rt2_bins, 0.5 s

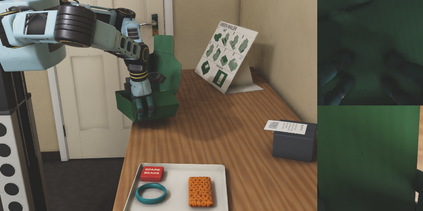R 417 -106 69, 3 19 -98, 31 -93 -17, 27, tips 19 -18 126, 19 26 129, -19 26 130, -19 -15 128. L 395 46 31, 3 -5 -100, 8 -100 5, 43, tips 18 28 129, 19 -31 132, -19 -32 133, -19 25 129. Base. Camera 529 -1319 534, -4 94 -34, 100 3 -5

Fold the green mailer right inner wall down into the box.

0 124 135 100 116 105 131 228 128 128 128 128 128 128 128 128 128 128 127 129 130 124 143 122 124 127 166 128 128 129 128 129 128 128 131 126 128 129 129 128 128 128
